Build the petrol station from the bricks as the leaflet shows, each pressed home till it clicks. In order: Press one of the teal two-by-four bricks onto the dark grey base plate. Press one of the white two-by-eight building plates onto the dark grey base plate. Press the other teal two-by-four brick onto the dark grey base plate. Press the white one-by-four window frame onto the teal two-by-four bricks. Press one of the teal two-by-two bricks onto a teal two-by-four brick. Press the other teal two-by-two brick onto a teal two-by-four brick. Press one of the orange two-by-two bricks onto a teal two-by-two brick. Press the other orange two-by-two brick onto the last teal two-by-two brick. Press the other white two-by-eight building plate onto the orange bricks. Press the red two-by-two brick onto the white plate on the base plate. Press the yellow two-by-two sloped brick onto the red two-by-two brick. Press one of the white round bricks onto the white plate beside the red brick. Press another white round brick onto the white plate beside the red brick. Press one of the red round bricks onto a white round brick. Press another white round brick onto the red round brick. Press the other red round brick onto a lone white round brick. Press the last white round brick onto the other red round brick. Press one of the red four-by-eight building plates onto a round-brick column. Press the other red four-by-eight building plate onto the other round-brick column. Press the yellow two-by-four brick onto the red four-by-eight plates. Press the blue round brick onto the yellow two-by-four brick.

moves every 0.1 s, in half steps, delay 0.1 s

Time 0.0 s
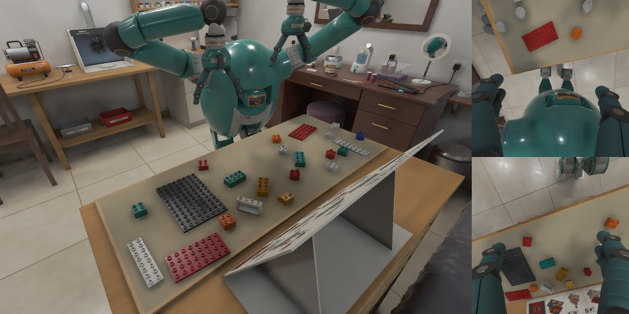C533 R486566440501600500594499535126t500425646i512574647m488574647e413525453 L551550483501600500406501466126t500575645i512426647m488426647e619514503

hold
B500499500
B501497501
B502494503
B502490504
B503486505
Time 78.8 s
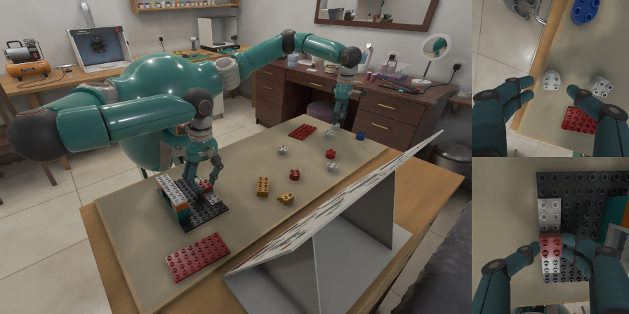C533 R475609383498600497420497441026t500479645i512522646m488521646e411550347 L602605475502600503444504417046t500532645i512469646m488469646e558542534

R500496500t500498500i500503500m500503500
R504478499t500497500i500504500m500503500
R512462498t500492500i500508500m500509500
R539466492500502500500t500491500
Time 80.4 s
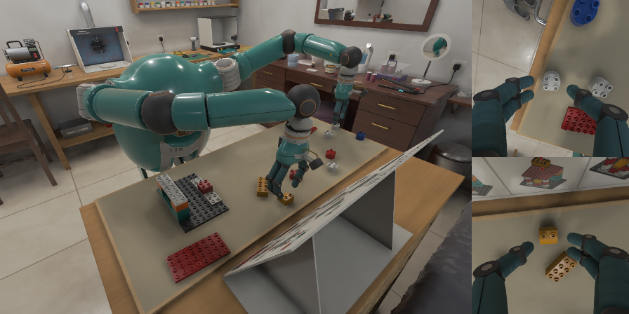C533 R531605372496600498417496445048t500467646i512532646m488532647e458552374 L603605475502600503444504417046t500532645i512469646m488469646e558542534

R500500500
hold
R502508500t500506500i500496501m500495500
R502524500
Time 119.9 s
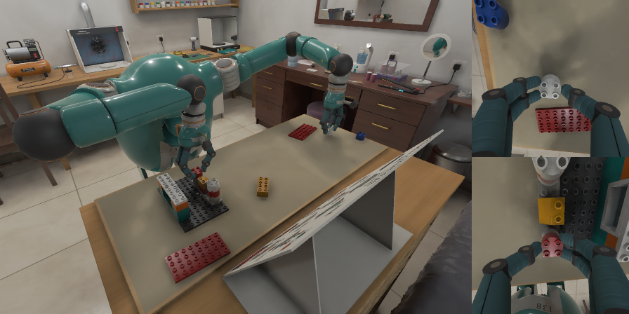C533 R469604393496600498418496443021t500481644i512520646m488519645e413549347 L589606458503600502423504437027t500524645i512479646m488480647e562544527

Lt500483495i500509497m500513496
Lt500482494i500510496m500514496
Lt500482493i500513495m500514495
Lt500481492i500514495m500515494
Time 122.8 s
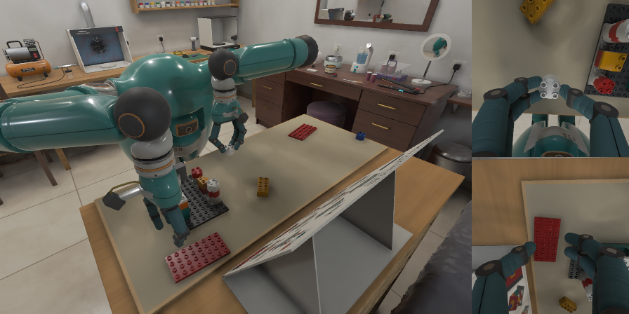C533 R466591326499600501441499581040t500471645i512528647m488528647e395545346 L490592403503600502418504443021t500520645i512481646m488483646e549537445

L413504454500502502500
L439510466
L463518479
L482516490
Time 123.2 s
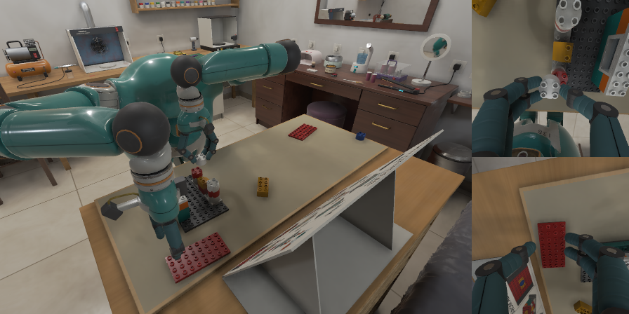C533 R466594324500600500449500586040t500471645i512528647m488528647e395546346 L471593393503600503417504444021t500520645i512481646m488483646e533537431

hold
hold
hold
hold
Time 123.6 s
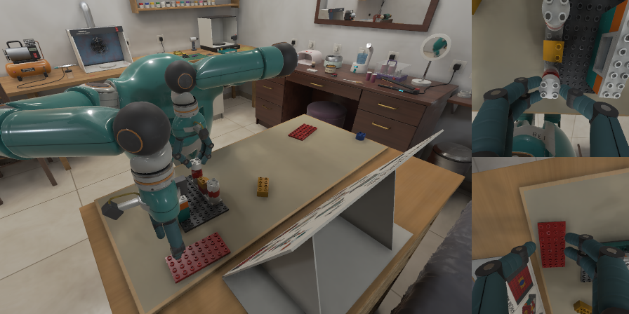C533 R466594324500600500449500586040t500471645i512528647m488528647e395546346 L469595392503600502417504444021t500520645i512481646m488483646e531538429

hold
L500500502
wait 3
Rt500498501i500502501m500503501
Rt500487504i500513503m500514503
Rt500471504i500525503m500530503
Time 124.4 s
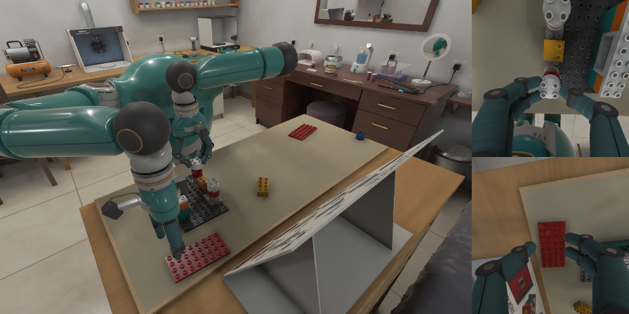C533 R466594324500600500449500586041t500470646i512529647m488528647e395546346 L469595392503600502417503444021t500520645i512481646m488483646e531538430

Rt500463500i500537500m500534500
Rt500470497i500534497m500532497
Rt500482496m500520496
Rt500489497
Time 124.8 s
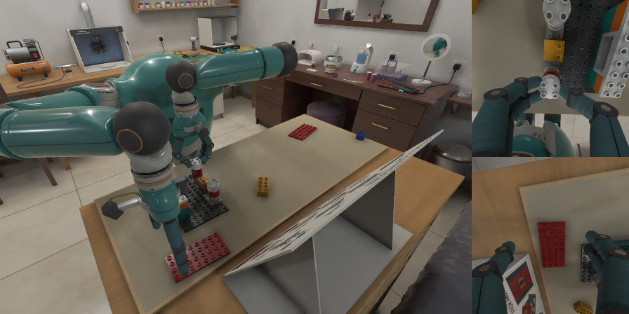C533 R466594324500600500449500586113t500434648i512564649m488564649e395546346 L469595392503600502417503444021t500520645i512481646m488483646e531538430

Rt500494498
Rt500498499
L500502500500502498500
L498506498499504492500
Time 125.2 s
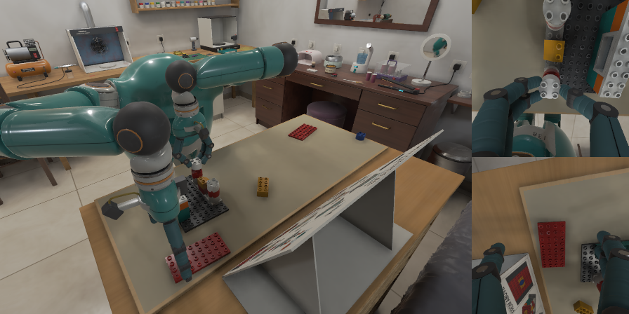C533 R466594324500600500449500586126t500424645i512574647m488574647e395546346 L469595392503600502417503444021t500520645i512481646m488483646e531538430

L498510498499506492500
L498512500
L500514500
L500516500
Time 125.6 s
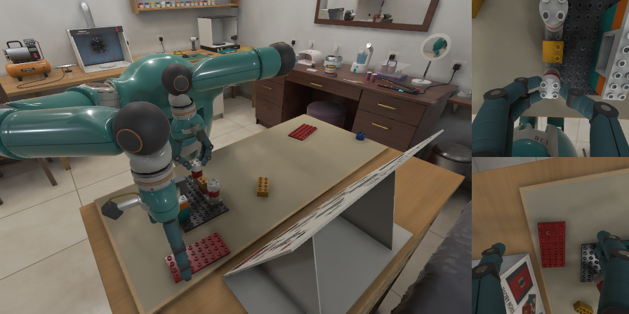C533 R466594324500600500449500586126t500425645i512574647m488574647e395546346 L469597392507600502416507446021t500520645i512481646m488483646e530538428

L500518500
L500524502t500474488i500522491
L502524502
L502522502t500474487i500520492
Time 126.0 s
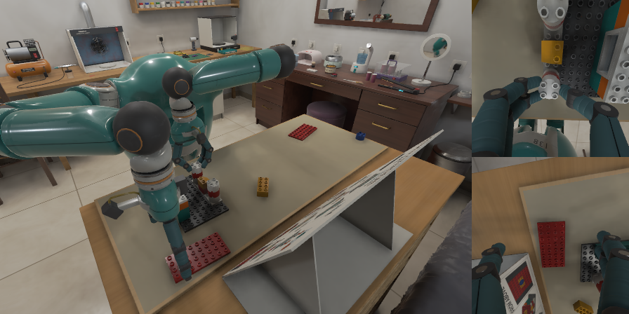C533 R466594324500600500449500586126t500425645i512574647m488574647e395546346 L468599392507600501416506446021t500520644i512480646m488483646e530539428

hold
hold
Rt500509500i500492500m500492500 L502514502t500486495i500511497m500512496e498496500
R504500499t500512500i500488500m500488500 L500506500t500500501i500501500m500501500e498496500
R504500501t500512500i500489500m500489500 L500502500t500501500i500499500m500499500
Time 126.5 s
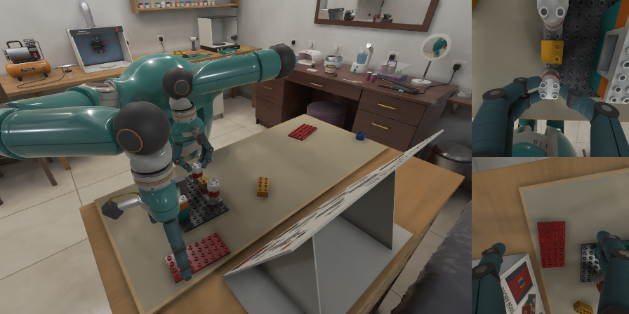C533 R466594324500600500449500586126t500427646i512572647m488572647e395546346 L469599392507600501416506446022t500520644i512480645m488483646e530538428

R504500501t500509499i500490499m500490499 L500496500t500502500i500498500m500498500
R507500503t500507500i500490500m500489500 L500476500t500503500i500497500m500497500
R509500507t500506500i500489500m500489500 L502456502t500506500i500494500m500491500
R512500510t500506500i500489500m500488500 L511452508500504500500
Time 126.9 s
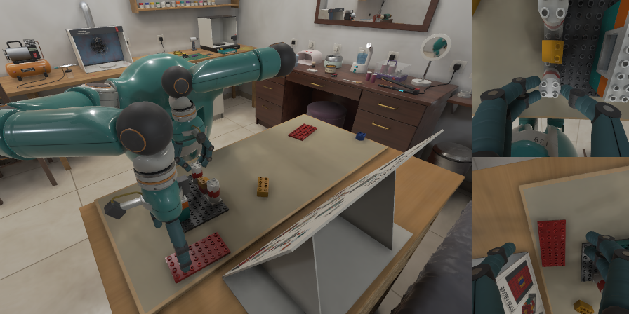C533 R467594325500600500449500586098t500441645i512557647m488556647e396546346 L468597392507600502416506446028t500523645i512477646m488480646e529537429

R516500512t500506500i500489498m500489497 L525460519500510500500
R518504514t500507500i500489493m500489492 L550478537502518500500t500502501i500498501
R520510515t500508500i500488488m500490490 L573492556502526500500
R520528515t500509497i500495493m500495493 L591500570502532502500
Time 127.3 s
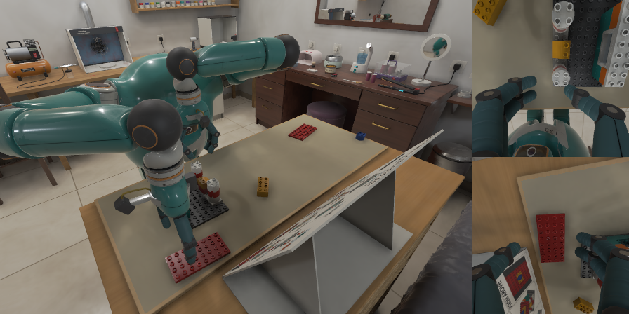C533 R470594327500600500449500586076t500448646i512542644m488541644e398546346 L474589396507600501412507453039t500529645i512472646m488472646e535534434

R518546514t500509493i500496493m500497494 L598500577502536502500e591512588
R511552508t500509490i500499497 L602502580502538502500e587514603
R505544505t500505493 L602500580502540502500e581516616
R502528502t500504494e500506500 L602502580502540502500e570518625
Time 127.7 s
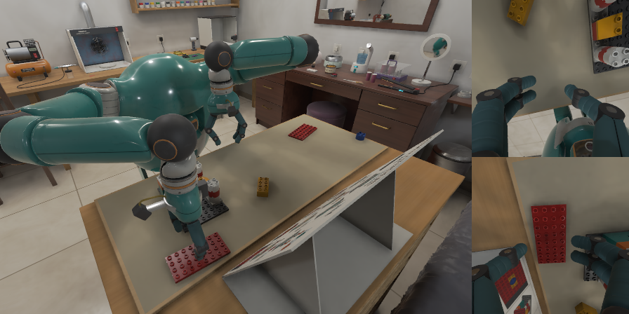C533 R474602330500600500449500586057t500460639i512534635m488535635e401550345 L495589412506600500403506477040t500529646i512472647m488472646e554537452

Rt500502499i500499499m500499499 L602500578502538500500
Rt500503502i500496499m500496499 L602500578502538500500
Rt500500499i500501500m500500501 L602500578502538502500
Ri500501501m500501501 L602500578502538502500
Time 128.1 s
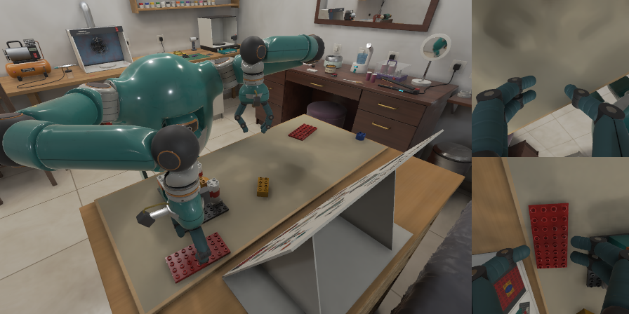C533 R474606330500600500449500586052t500464635i512533633m488534633e401550345 L517589429505600500400505506040t500529646i512472647m488472646e567541481

L602500580500538502500
Rt500500499i500501500 L602500578500540500500
L602500578502540500500
L602500578502538502500
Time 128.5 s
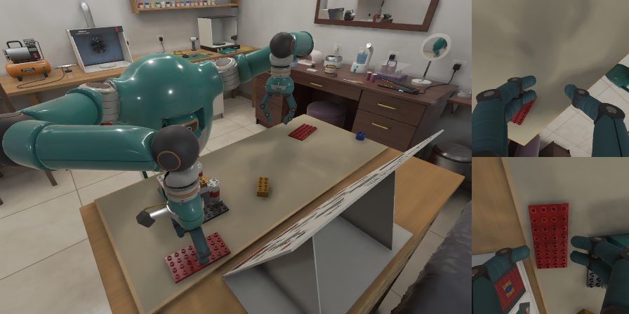C533 R474606330500600500449500586053t500464633i512534634m488534634e401550345 L539589447503600499406503534040t500529646i512472647m488472646e566542515

L602506576500538502500
L595528571500536500500e449488580
L582550563500532500500
L559554544500524500500
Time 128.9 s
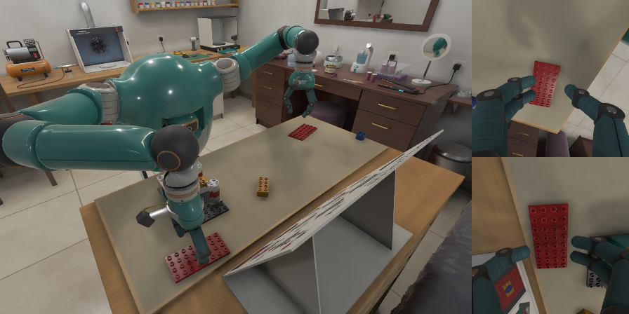C533 R474606330500600500449500586053t500465633i512535634m488534634e401550345 L560591463501600500418501558040t500529646i512472647m488472646e554539538

L536548529502514500500
L516526512502508500500
L505508503
hold
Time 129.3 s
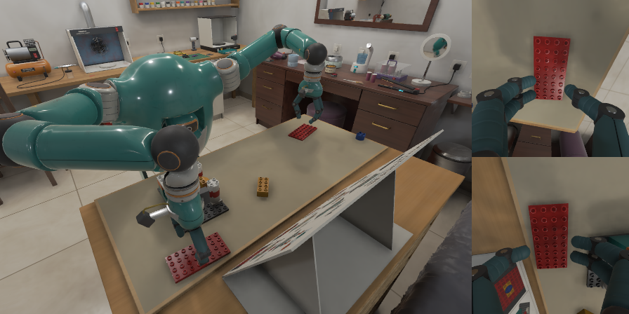C533 R474606330500600500449500586053t500465633i512535634m488534634e401550345 L569601470499600500426499567040t500529646i512472647m488472646e550538543

hold
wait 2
L498500498
hold
L500500498
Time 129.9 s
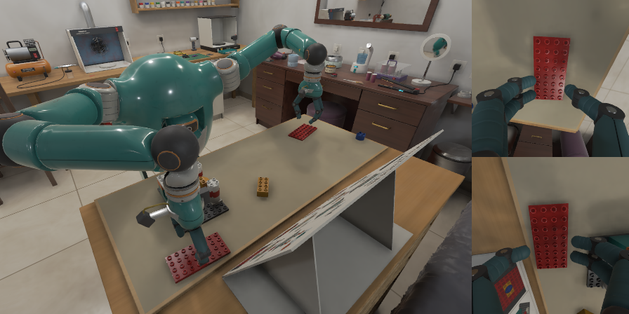C533 R474606330500600500449500586053t500465633i512535634m488534634e401550345 L569601470500600500426499568040t500529646i512472647m488472646e550538543

hold
hold
R500522500
R500542500500498500500
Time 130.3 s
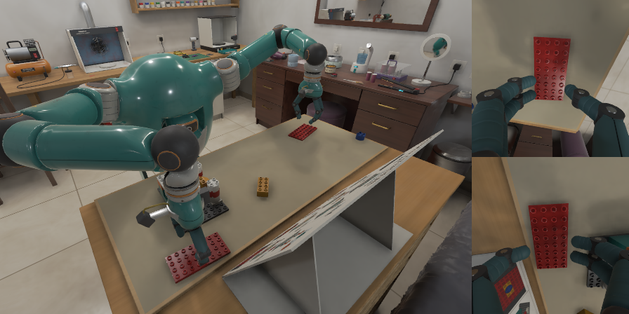C533 R474606330500600500449500586053t500465633i512535634m488534634e401550345 L569601470500600500426500568040t500529646i512472647m488472646e551538542

R500546500
R502534500
R500520500
R500506500
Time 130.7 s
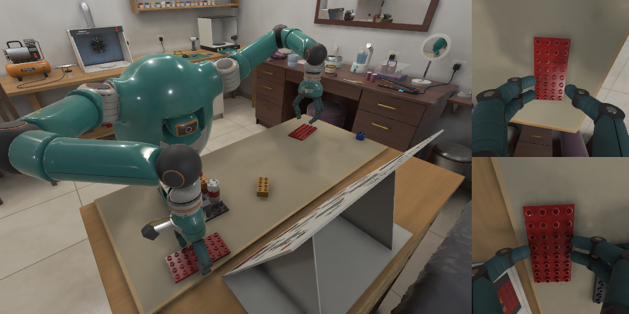C533 R474614330500600500448500586053t500465633i512535634m488534634e401554345 L569601470500600500426499568040t500529646i512472647m488472646e551538542

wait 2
R500502500t500505496i500495496m500496496
R500506500
R500510500i500495497m500496497
R500510500t500499501i500499500m500500501
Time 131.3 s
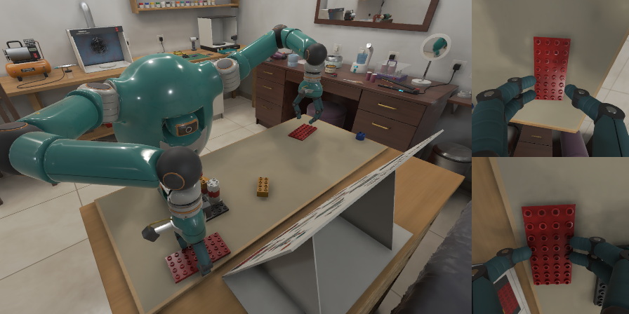C533 R474615330500600500448500586048t500467631i512533632m488532632e401555344 L569601470500600500426500568040t500529646i512472647m488472646e551538542

Rt500502501i500497500m500497500
R500506500t500503502
R500498500t500502501m500498500
R500488500
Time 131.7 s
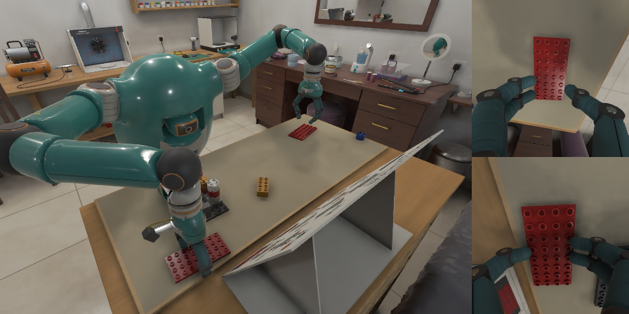C533 R474615330500600500448500586049t500466631i512533631m488532632e401555344 L569601470500600500426500568040t500529646i512472647m488472646e551538542

R500470502
R499450506t500504499i500497499m500497499
R493428521t500505498
R488412542i500496498
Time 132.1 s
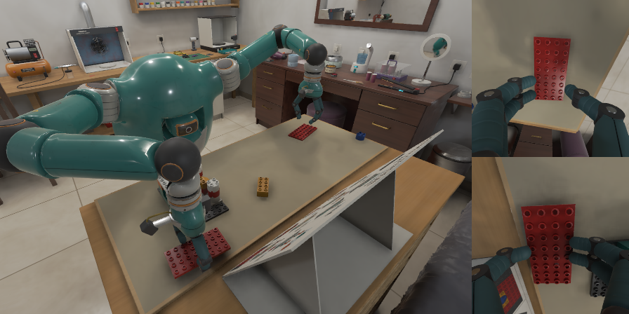C533 R474609330500600500448500586049t500466632i512532632m488532632e400552345 L569601470500600500426499568040t500529646i512472647m488472646e551538542

R481418567500498500500t500506498m500496499
R476436588i500495498e475458510
R472462601500498500500t500507497i500494498m500495498e473470508
R469486609500498500500t500508497e475482506
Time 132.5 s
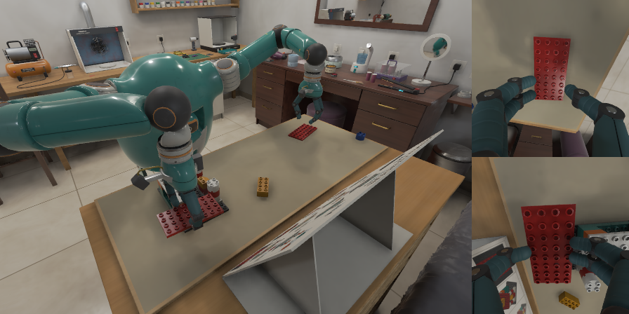C533 R470593344500600500447500585049t500466632i512532631m488532632e396544346 L569601470500600500426499568040t500529646i512472647m488472646e551538542

R469500609e480486505
R471502609502498502500t500509497i500493498m500493498
R474502599
R479502582502498500500
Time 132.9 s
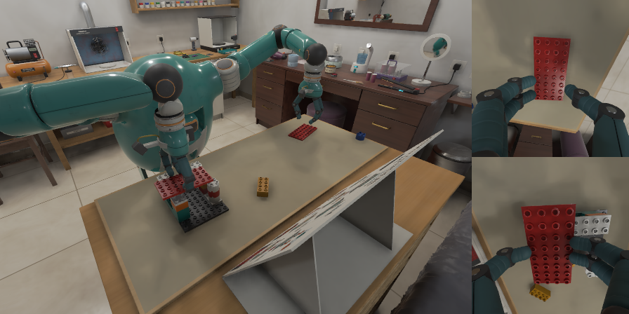C533 R463591368500600499446501584049t500466632i512532631m488532631e392540348 L569601470500600501426499568040t500529646i512472647m488472646e551538542

R484512559502498500500
R491520536
R496516517
hold
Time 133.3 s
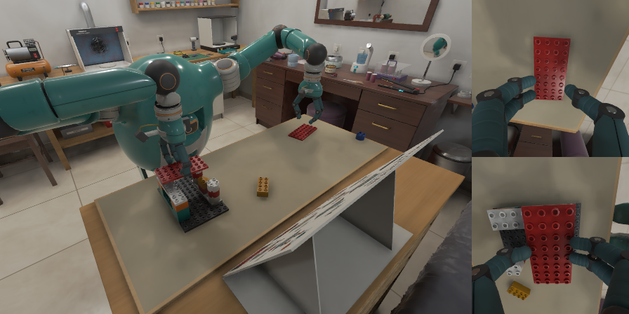C533 R460593381500600500445500584049t500466632i512532631m488532631e393540348 L569601470500600500426500568040t500529646i512472647m488472646e551538542

hold
hold
Lt500502501i500498501m500498501
Lt500513503i500487503m500487503
Lt500528503i500471503m500475503
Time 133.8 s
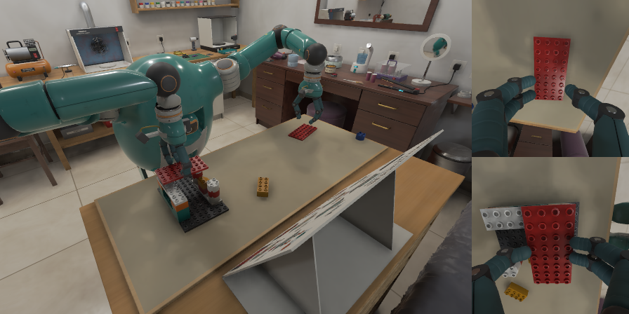C533 R460594381500600500445500584049t500466632i512532631m488532631e393540348 L569601470500600500426500568043t500531646i512470647m488470647e550538542

Lt500539500i500465500m500463500
Lt500533497i500468497m500466497
Lt500519496i500480496
Lt500508497
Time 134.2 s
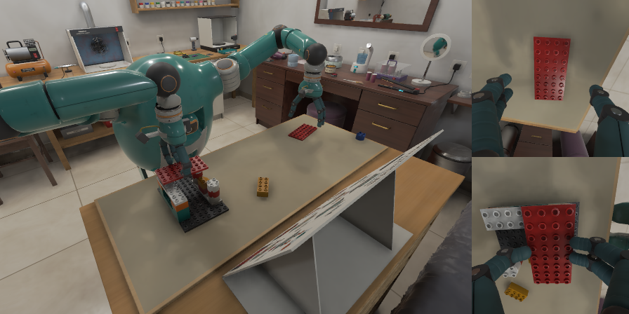C533 R460594381500600500445500584049t500466632i512532631m488532631e393540348 L569601470500600500426499568121t500571647i512432648m488432648e550538542

hold
hold
R500504500497498496500 Lt500492500i500508500m500508500
R502510500497498492500 Lt500487500i500512500m500512500
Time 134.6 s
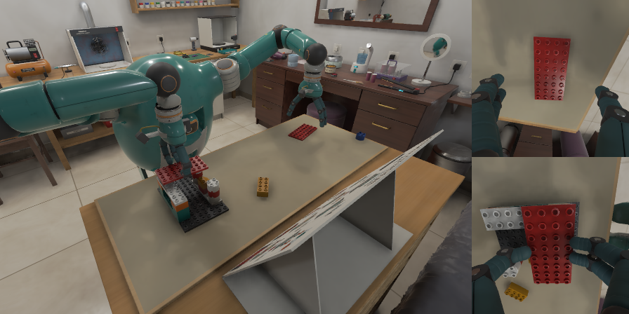C533 R460594381500600500445500584049t500466632i512532631m488532631e393540348 L569601470500600500426499568126t500575645i512427647m488427647e550538542

R500512500 Lt500488500i500511500m500511500
R500512500 Lt500491500i500511500m500511500
R500510500 Lt500494500i500511500m500511500
R500508502 Lt500495500i500511500m500511500
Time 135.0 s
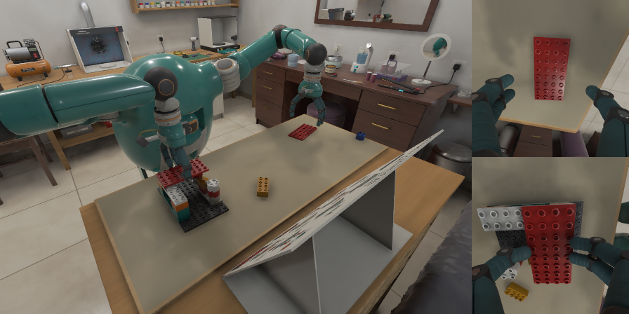C533 R460597381503600499445503583049t500466632i512532631m488532631e391541347 L569601470500600500426500568101t500560646i512442647m488442647e550538542

Rt500509496m500494499 L500504500t500495500i500511500m500511500
R500506500 L500508500t500493499i500511496m500511496
L500520500t500492499i500511492m500511492
R500506500500500500500 L500528500t500492500i500510490m500510490
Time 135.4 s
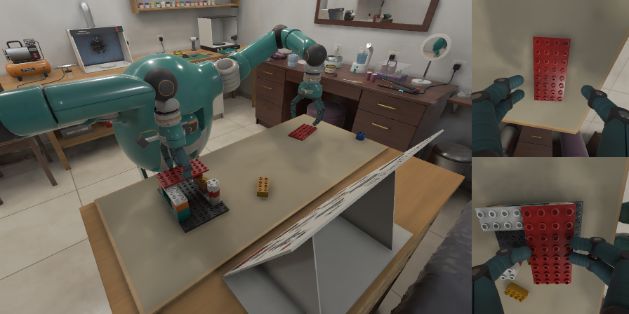C533 R460597381503600499445503583049t500466631i512532631m488532631e391541347 L569602470500600500426500568079t500552646i512457645m488456645e551538542

L500520500t500491496i500505493m500505493
Lt500491493i500503494m500504494
Lt500491490
Lm500501498
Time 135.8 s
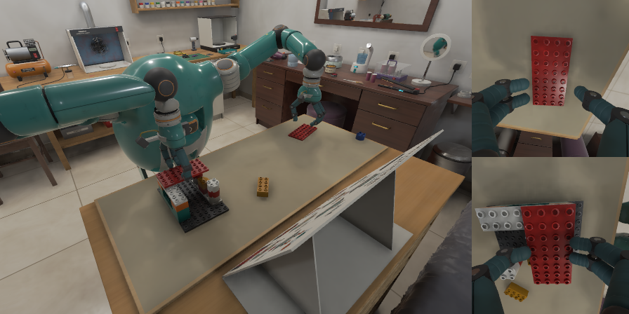C533 R460597381503600499445503583049t500466631i512532631m488532631e391541347 L569606470500600500426499568059t500541641i512465635m488465635e551538542

Lt500496495
Rt500507497i500495499m500495499 L500504500t500498500i500501500m500501500
Rt500503499i500498500m500498500 L502520500t500502502i500500501m500499500
R500504500t500499501i500501501m500501501 L502538502t500500499i500501500m500501500
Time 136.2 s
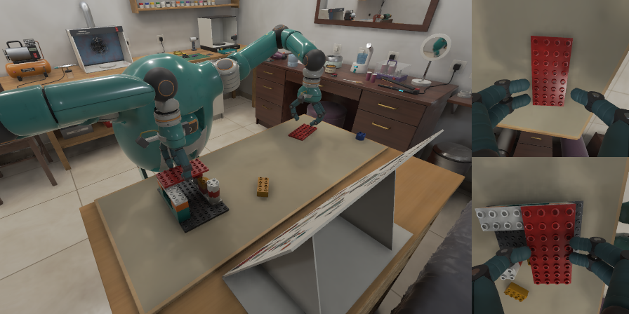C533 R460597381503600499445503583049t500466631i512532631m488532631e391541347 L569606470500600500426500568053t500536635i512466634m488466634e551538542

R500500500t500498503i500502504m500502504 L502542502t500499497i500499500m500499500
R500496500t500496506i500504505m500503505 L500536500
R500484500t500496507i500503505m500505507 L500520500
R504474497498496498500i500505506
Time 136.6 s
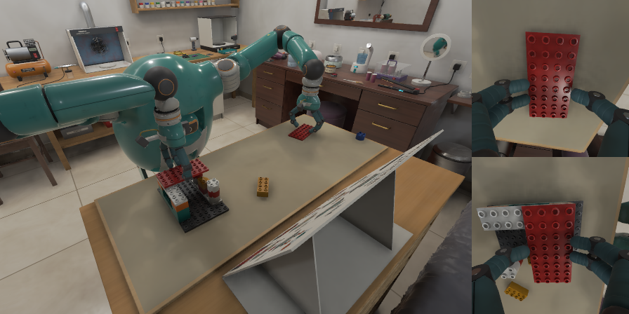C533 R460596381503600499445503583054t500463635i512534635m488534635e391541347 L569614470500600501426499568053t500535633i512465634m488465634e552539541

R519470493493472491500m500503504 L500500500
R535474489488446486500t500499500m500501501
R545476488485432482500e504500499 Li500501500
R544476486485430482500e498498500
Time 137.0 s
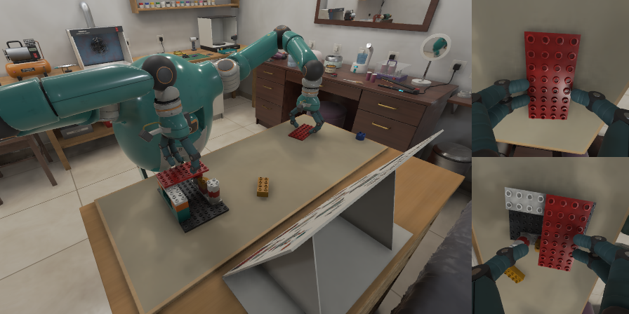C533 R465590380512599495425512565060t500461639i512539640m488538640e392540348 L569615471500600501426500568053t500535633i512465634m488465634e552539541

R544474486485430482500
R540478486487436482500
R527488490492458487500
hold
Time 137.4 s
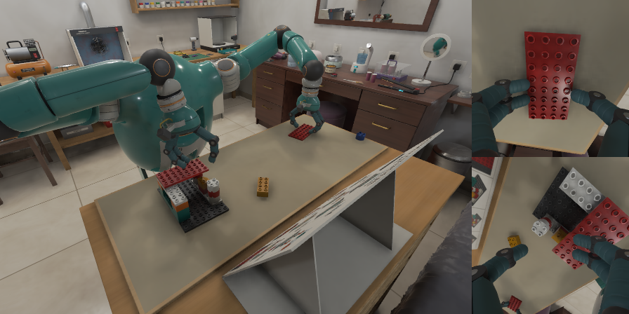C533 R474585377528596495407529522061t500460638i512538640m488538639e392541347 L569615470500600500426500568053t500535633i512466634m488465634e552539541

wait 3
Rm500501500
Rt500495503i500505503m500505503
Rt500483508i500516507m500516507
Rt500474508i500523508m500523508
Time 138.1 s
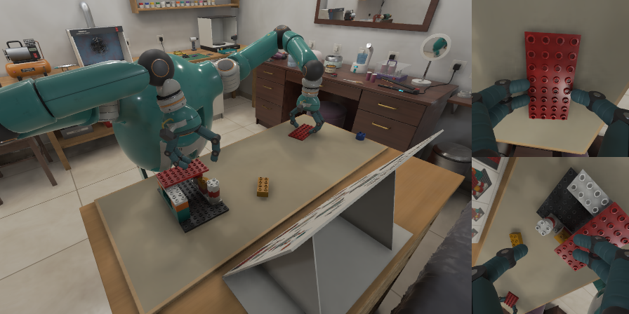C533 R475585377529595495406530519063t500459639i512540640m488540640e391541347 L569614470500600500426500568053t500535633i512466634m488465634e552539541

Rt500474504i500528504m500528504
hold
Ri500511499m500511499
Rt500495499
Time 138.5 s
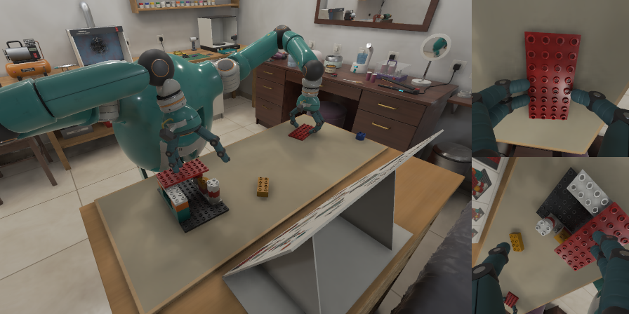C533 R475585377529595495406530519124t500430646i512571647m488570647e391541347 L569614470500600500426500568053t500535633i512466634m488465634e552539541

hold
hold
R500508502
R500516502
